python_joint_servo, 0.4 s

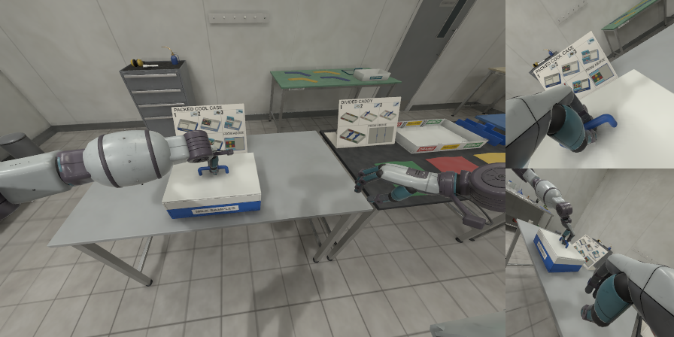R joints 70 109 -79 129 -40 16 117, 454 -425 242, 27 22 -94, 74 58 35, 26, tips 21 35 154, 30 81 154, 6 81 154. L joints 94 42 -93 109 40 -73 82, 720 94 152, 2 0 -100, -100 -8 -2, 0, tips 23 -49 152, 30 -63 154, 6 -64 153. Torso joints 526. Base. Head -7 44. Camera 160 -10 685, 71 -9 -69, -12 -99 0
right.servo_j([1.228, 1.911, -1.373, 2.258, -0.692, 0.277, 2.034])
right.gripper.move(0.026)
right.move_thumb(0.021, 0.035, 0.154)
right.move_index(0.030, 0.081, 0.154)
right.move_middle(0.006, 0.081, 0.154)
left.servo_j([1.644, 0.725, -1.631, 1.909, 0.698, -1.282, 1.424])
left.gripper.move(0.000)
left.move_thumb(0.023, -0.049, 0.152)
left.move_index(0.030, -0.063, 0.154)
left.move_middle(0.006, -0.064, 0.153)
torso.move(0.526)
base.move(0.000, 0.000, 0.000)
head.move(-0.124, 0.768)

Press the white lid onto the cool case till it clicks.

right.servo_j([1.223, 1.908, -1.361, 2.256, -0.696, 0.278, 2.043])
right.move_thumb(0.021, 0.035, 0.153)
right.move_index(0.030, 0.082, 0.154)
left.servo_j([1.627, 0.719, -1.639, 1.890, 0.680, -1.270, 1.425])
left.move_thumb(0.022, -0.059, 0.148)
left.move_index(0.029, -0.053, 0.151)
torso.move(0.525)
head.move(-0.123, 0.768)
